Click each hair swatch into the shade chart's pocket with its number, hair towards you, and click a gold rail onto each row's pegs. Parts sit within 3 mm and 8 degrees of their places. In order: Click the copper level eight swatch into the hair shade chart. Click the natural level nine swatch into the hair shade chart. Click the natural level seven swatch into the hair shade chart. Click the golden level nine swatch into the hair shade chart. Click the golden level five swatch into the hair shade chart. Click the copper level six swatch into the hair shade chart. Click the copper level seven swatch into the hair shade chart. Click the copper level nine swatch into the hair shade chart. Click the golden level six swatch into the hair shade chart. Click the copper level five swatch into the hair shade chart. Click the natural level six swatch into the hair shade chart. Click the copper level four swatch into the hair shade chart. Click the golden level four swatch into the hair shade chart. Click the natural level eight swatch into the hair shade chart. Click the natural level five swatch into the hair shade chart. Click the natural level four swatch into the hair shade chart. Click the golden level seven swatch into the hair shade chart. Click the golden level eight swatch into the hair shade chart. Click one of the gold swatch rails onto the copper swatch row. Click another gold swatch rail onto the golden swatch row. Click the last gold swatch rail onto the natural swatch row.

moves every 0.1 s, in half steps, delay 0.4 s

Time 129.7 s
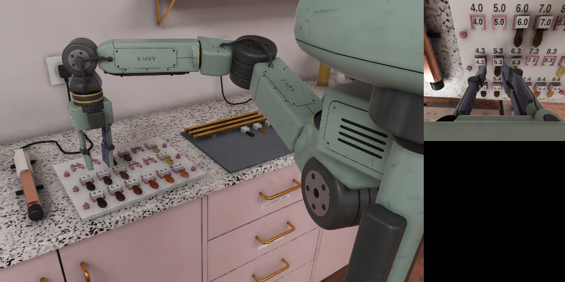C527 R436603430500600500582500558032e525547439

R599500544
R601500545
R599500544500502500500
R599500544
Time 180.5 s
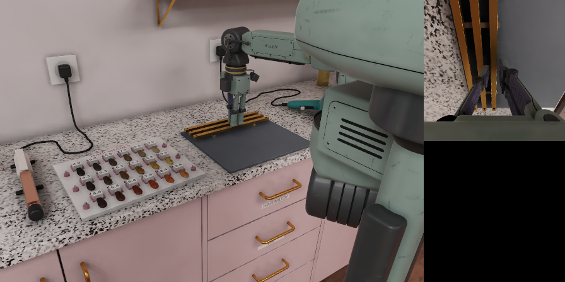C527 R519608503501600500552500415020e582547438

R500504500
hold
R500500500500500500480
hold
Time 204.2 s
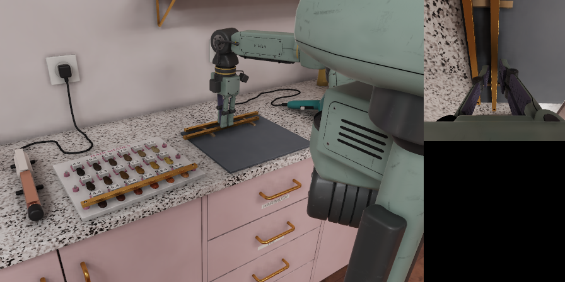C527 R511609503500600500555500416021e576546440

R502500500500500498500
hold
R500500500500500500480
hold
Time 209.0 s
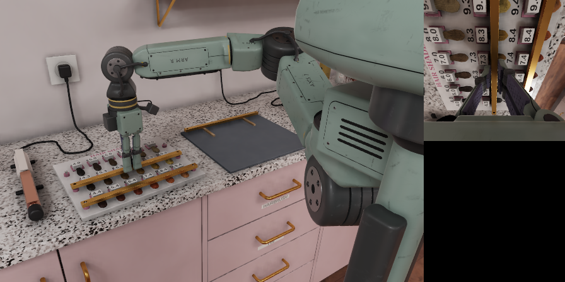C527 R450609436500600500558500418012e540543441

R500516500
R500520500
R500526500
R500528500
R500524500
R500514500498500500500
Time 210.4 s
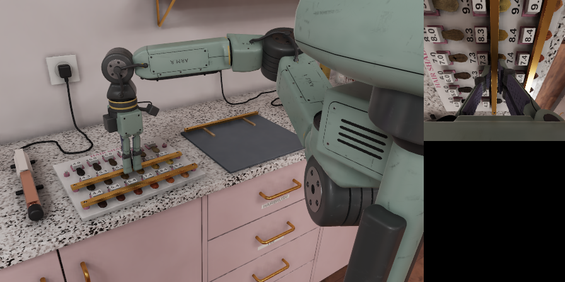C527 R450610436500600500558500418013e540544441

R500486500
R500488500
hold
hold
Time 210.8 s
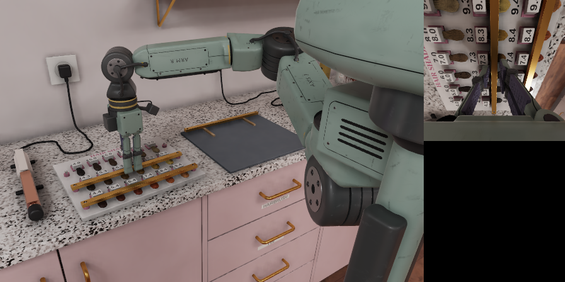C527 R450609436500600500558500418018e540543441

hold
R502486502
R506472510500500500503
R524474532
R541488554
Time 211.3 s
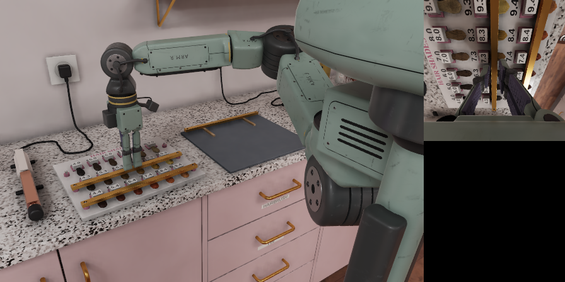C527 R450607436500600500558500418018e540542441

R557498576
R565500586500502500500
R567500588
R569500589500502500500
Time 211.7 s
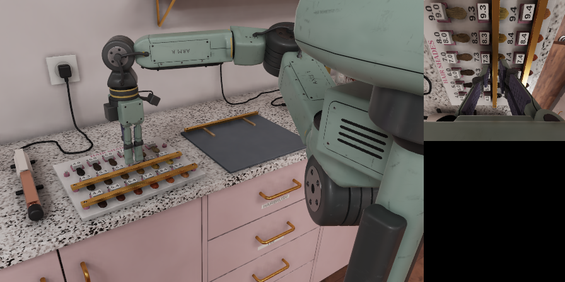C527 R452603439500600500558500418021e542541441

R570500591500502500500
R569500589500502500500e545518502
R569500589
R567502588500502500500
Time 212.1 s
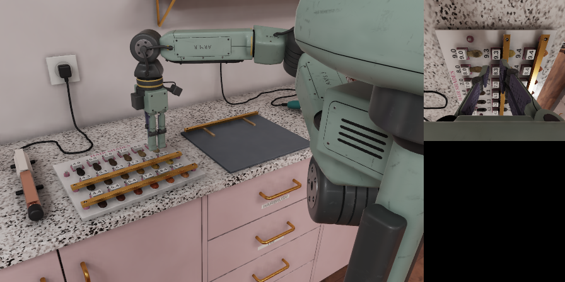C527 R465602455500600500557500418021e554542442

R568500591
R568500591502502498500
R567500588502502498500
R568502591
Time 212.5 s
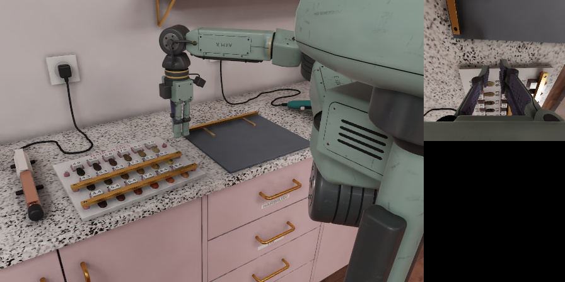C527 R480602474499600499556500417021e564545442

R569504589500502500500
R567506588502502500500
R557510576502502500500
R544516559
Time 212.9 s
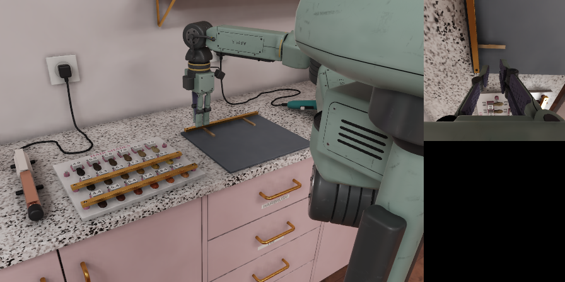C527 R494602493500600499555500416021e568547442

R527522537502502498500
R511522517
R501514506
R500506502
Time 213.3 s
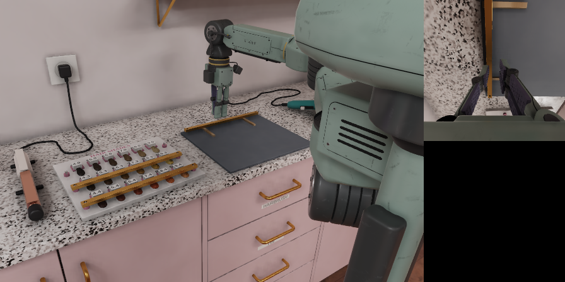C527 R508603511499600499554500416021e567551443

hold
hold
R502504500
R502510500
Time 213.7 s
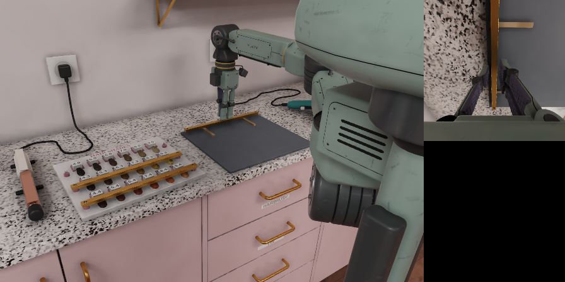C527 R512608516500600500553500415021e566554444

R500514498500502500500
R498512500
R500508500
R500504500
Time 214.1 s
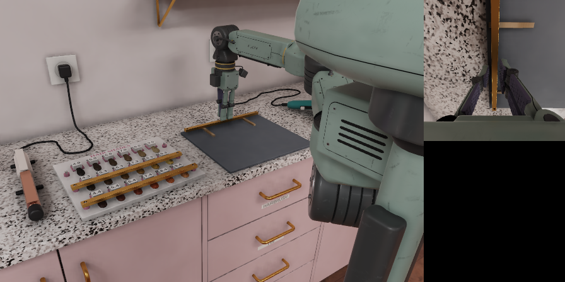C527 R512608516500600500553500415021e566554444

hold
hold
R500500500500500500479
hold
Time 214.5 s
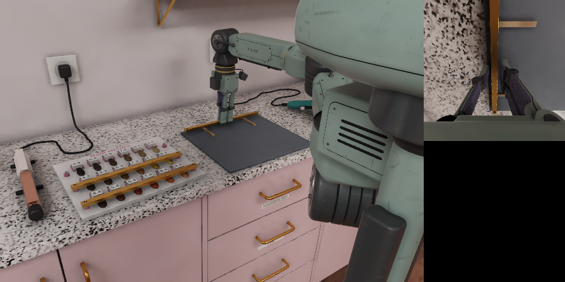C527 R512610516500600500552500415021e566555444

hold
hold
hold
hold
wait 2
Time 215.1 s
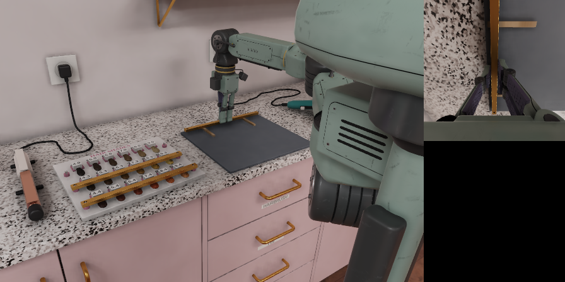C527 R512611516500600500552500415013e567555444

hold
hold
R500484500
R497466497
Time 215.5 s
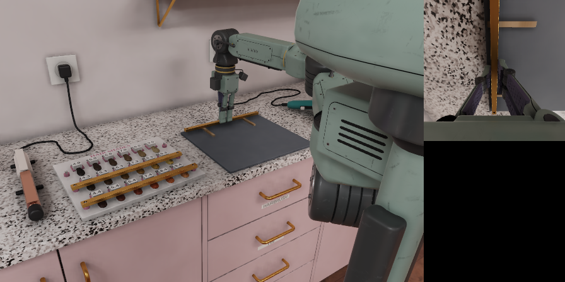C527 R512611516500600500552500415012e567555444

R480458481500498500500
R459462464
R436474445
R425484432
R418496427498498500500
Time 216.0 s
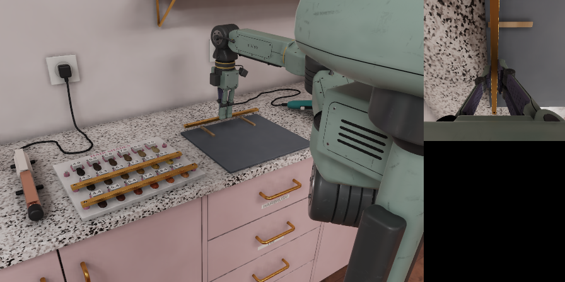C527 R511606515500600500552500415012e566553444

R418498427
R414500426
R416500426500498500500
R418500427
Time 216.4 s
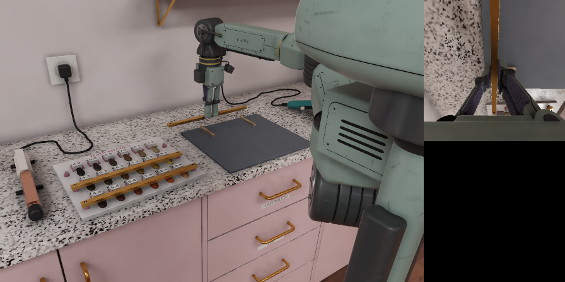C527 R500602505500600500553500415012e565549443

R420498427500498502500
R416498426500498502500
R419500429e449502501
R416500426498498500500
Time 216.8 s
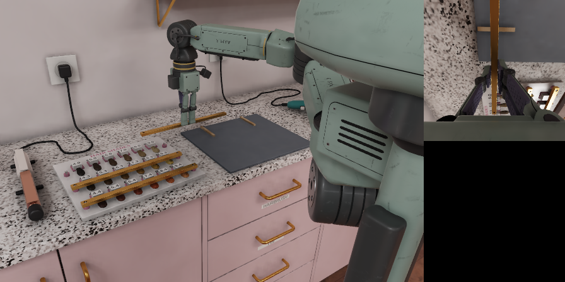C527 R480601488501600500554500416012e559547443

R419500429
R418500427500498500500
R419504429
R428508435500498502500
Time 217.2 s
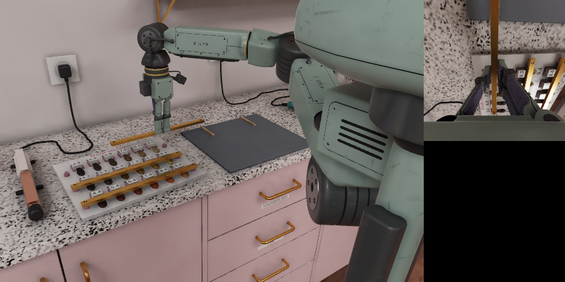C527 R463601473500600500555500417012e549545443

R444512449500498502500
R468518470
R483522486
hold
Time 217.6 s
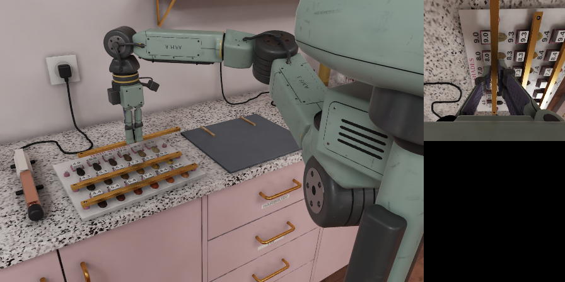C527 R448602460500600500556500417012e536545441

R498504500500498500500
hold
R500500500
hold
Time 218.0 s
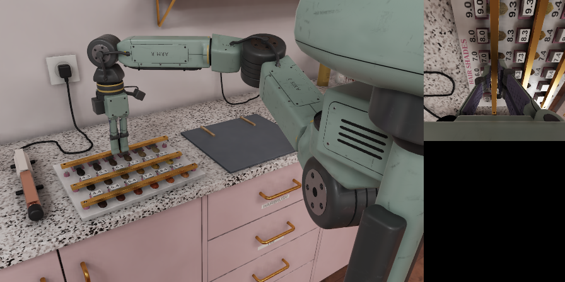C527 R439605452500600500557500418012e529547440

R502504500
R502506500
R502508500
R500508500
R500510500500498500500
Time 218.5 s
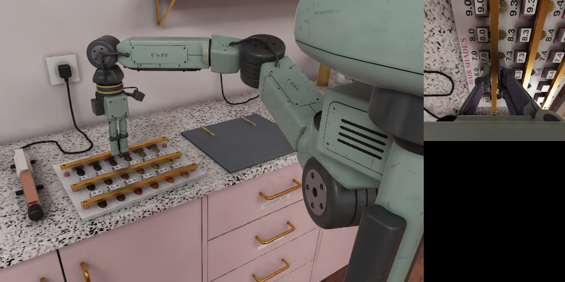C527 R439606452500600500557500418012e528547440

R500510500
R500508500
hold
hold
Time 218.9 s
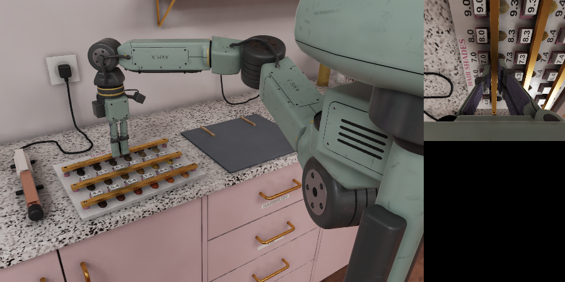C527 R439607452500600500557500418012e529548440

R500508500
R500516500
R500522500
R500526500
R500528500
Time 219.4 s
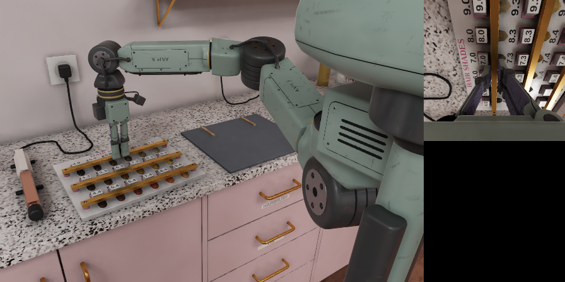C527 R439609452500600500558500418012e529548441

hold
R500516500
R500506500497500497509
R500504500
R500502500498500500500
hold
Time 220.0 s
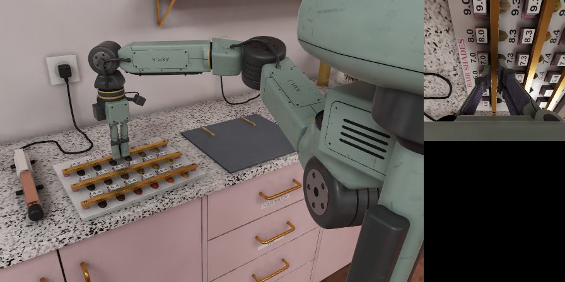C527 R439609452499600501558501418012e529548441

R500500500500500500510
R500500500500500500505
hold
hold
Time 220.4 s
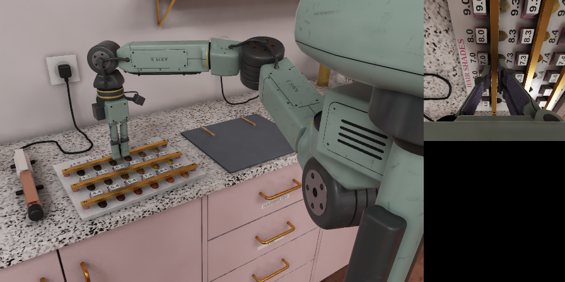C527 R439609452500600500558500418013e528548440

R500498500
R500492500
R500486500
R500488500
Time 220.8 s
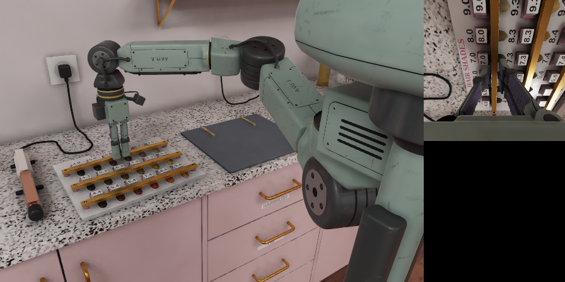C527 R439609452500600500558500418018e529548440

hold
hold
hold
R500506500
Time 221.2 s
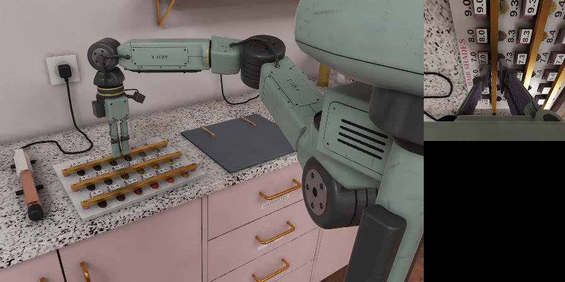C527 R439607452500600500558500418018e529547440

R500512500
R500514500
R500510500
hold
hold
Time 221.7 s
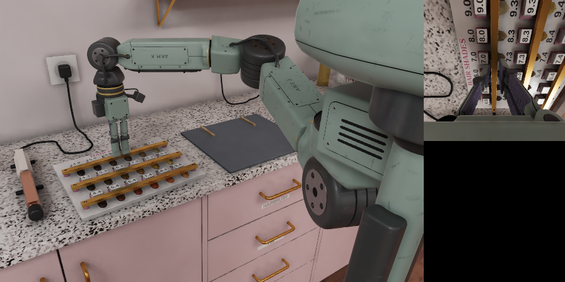C527 R439607452500600500558500418018e529547440

R500502500500500500482
hold
hold
hold
hold
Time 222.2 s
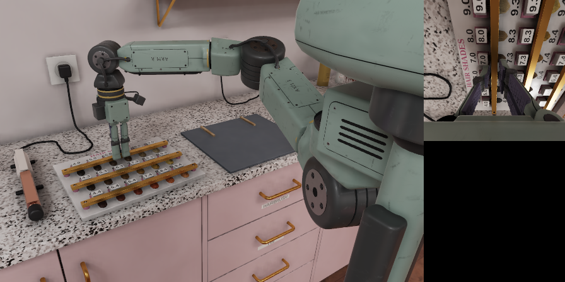C527 R439609452500600500558500418018e529548440

hold
R500502500
R500508500
R500516500
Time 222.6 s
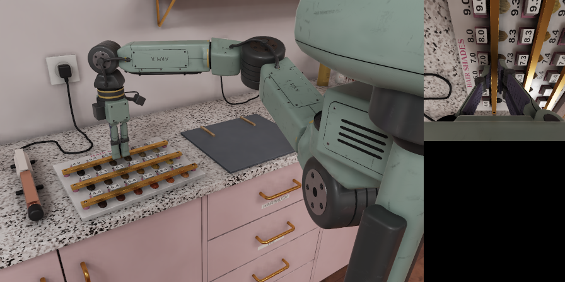C527 R439609452500600500558500418013e529548440

R500524500
R500530500
R500532500
R500530500
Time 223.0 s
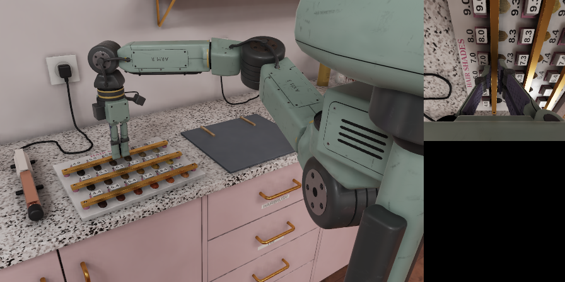C527 R439609452500600500558500418012e529548440

R500518500
R500506500497500497509
R500504500
hold
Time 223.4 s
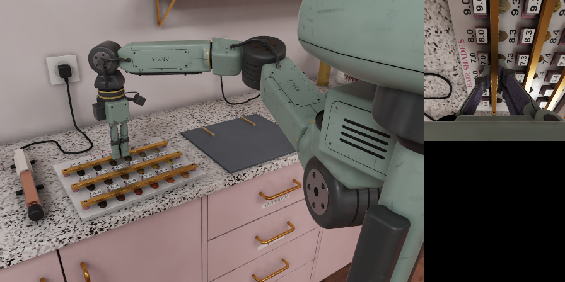C527 R439609452499600501558501418012e529548441

R500502500500500500500
R500500500500500500510
R500500500500500500505
hold
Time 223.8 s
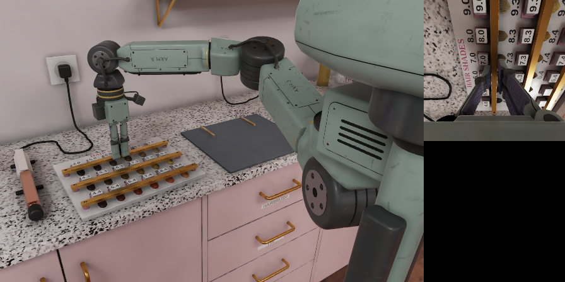C527 R439609452500600500558500418013e528548440

hold
R500498500
R500492500
R500486500
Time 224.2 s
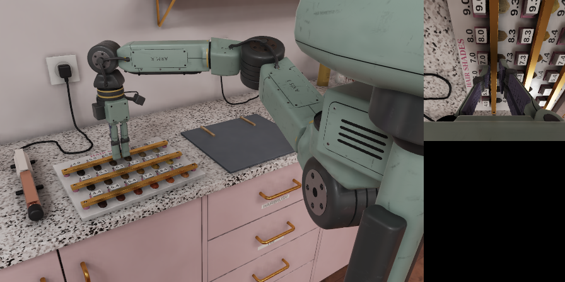C527 R439609452500600500558500418018e528548440

R500488500
hold
hold
hold
R500506500
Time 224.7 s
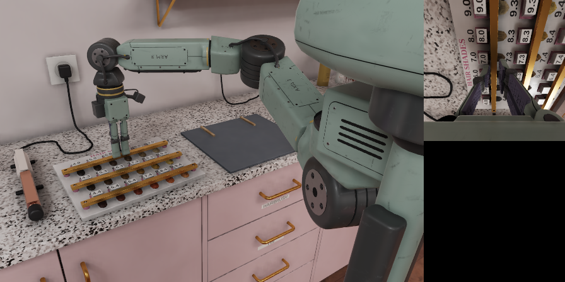C527 R439607452500600500558500418018e528547440

R500512500
R500514500
R500510500
hold
hold
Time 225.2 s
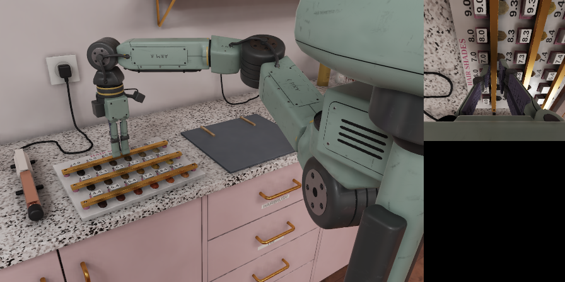C527 R439607452500600500558500418018e528547440

R500502500500500500482
hold
R500502500
hold
hold
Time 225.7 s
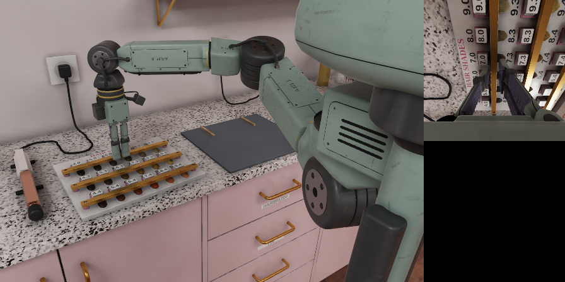C527 R439609452500600500558500418018e528548440

hold
hold
R500498500
R500496500
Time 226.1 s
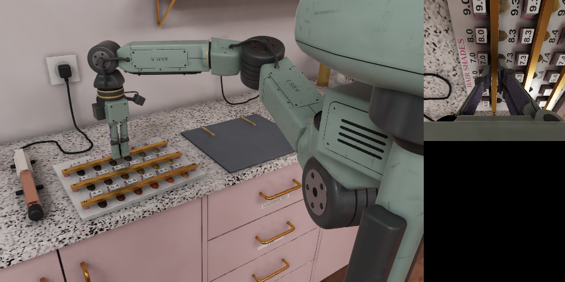C527 R439609452500600500558500418013e528548440

R500498500
R500504500
R500512500
R500518500
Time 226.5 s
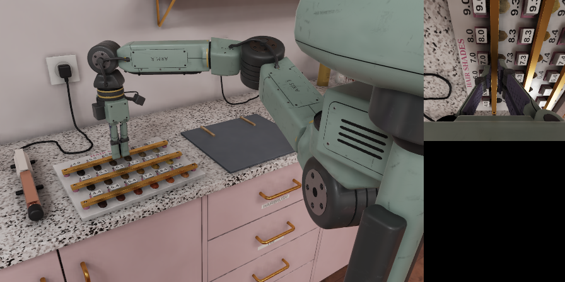C527 R439609452500600500558500418012e528548440

R500526500
R500536500
R500538500
R500534500
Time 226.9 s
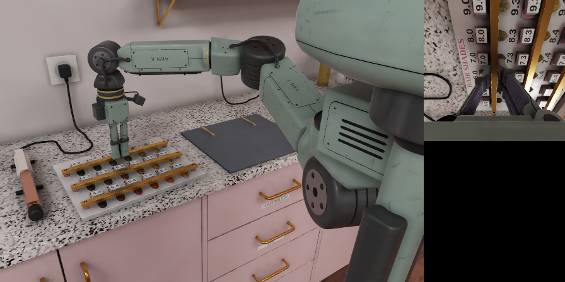C527 R439609452500600500558500418012e529548440

R500520500
R500506500498500500509
R500502500
hold
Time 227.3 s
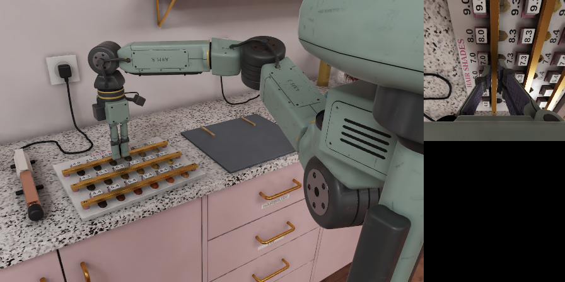C527 R439609452500600501558501418012e528548440

R500500500
R500498500500500500510
R500498500500500500506
R500498500
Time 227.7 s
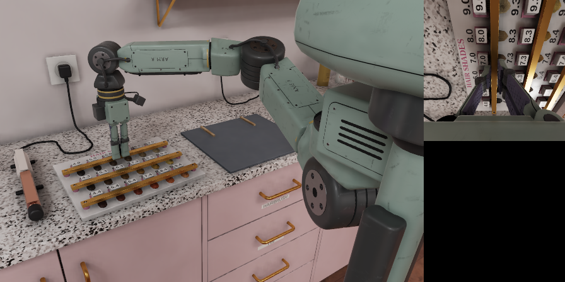C527 R439609452500600500558500418013e529548440

hold
R500498500
R500492500
R500486500
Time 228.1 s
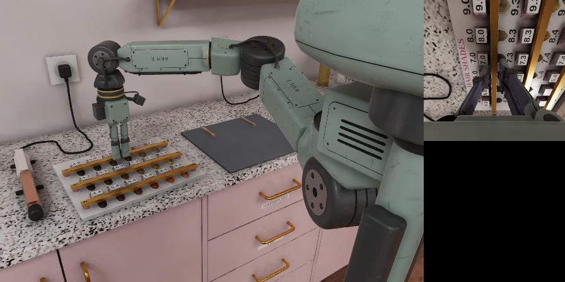C527 R439609452500600500558500418019e529548440

R500488500
hold
hold
hold
R500486500
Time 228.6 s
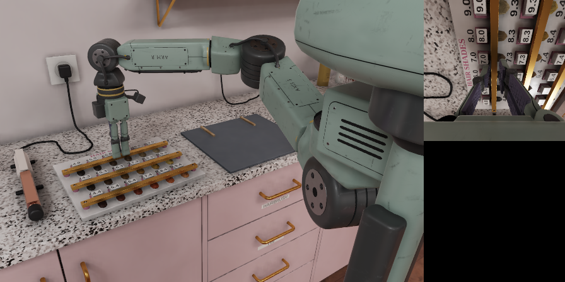C527 R439608452500600500558500418019e529547440

R500472500500500500540
R500454500500500500540
R501442496500500500540
R509432486500500500537
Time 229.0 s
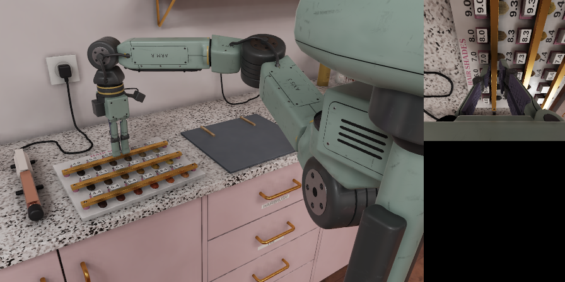C527 R439606452500600500558500418019e529547440

R518430473e518468492
R532450456e531476499
R542472440e543476499
R541490442e543482501
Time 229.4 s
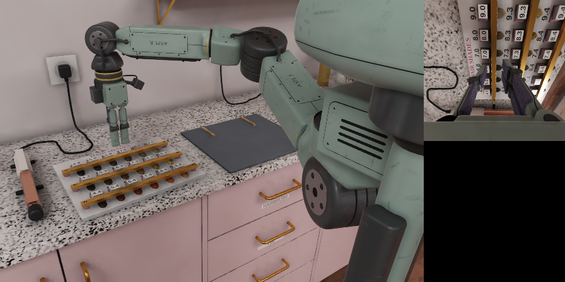C527 R439596452500600500558500418036e528543439

R535496450e534498505
R527502463e520512511
R518502475e510518510
R507500487
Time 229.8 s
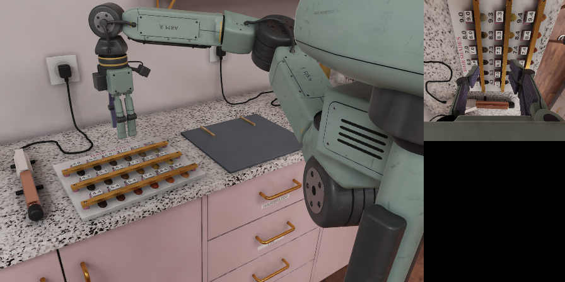C527 R446587442500600500558500418061e535537438

R503502497
hold
hold
hold
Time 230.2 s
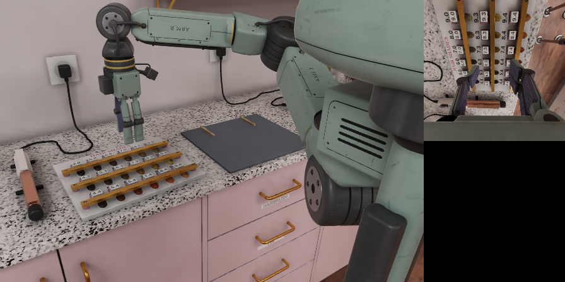C527 R451586435500600500558500418061e541538439

hold
hold
hold
hold
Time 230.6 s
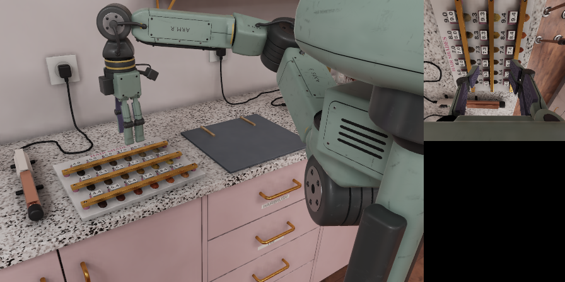C527 R451587434500600500558500418061e541538439

hold
hold
hold
hold
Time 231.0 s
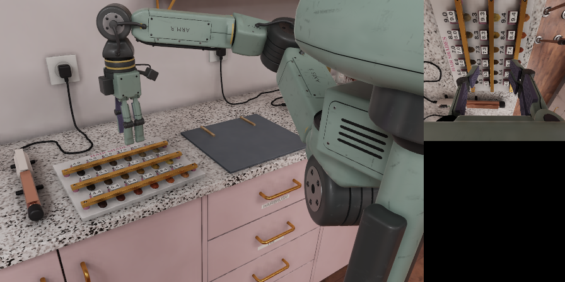C527 R451587434500600500558500418061e541538439

hold
hold
hold
hold
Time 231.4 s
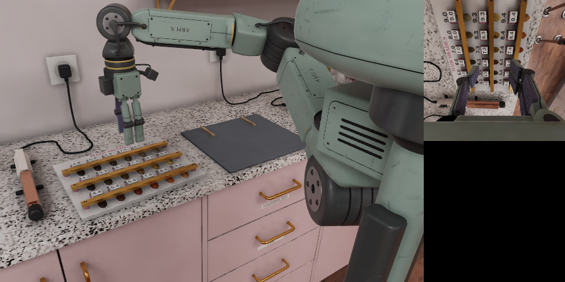C527 R451587434500600500558500418061e541538439

done
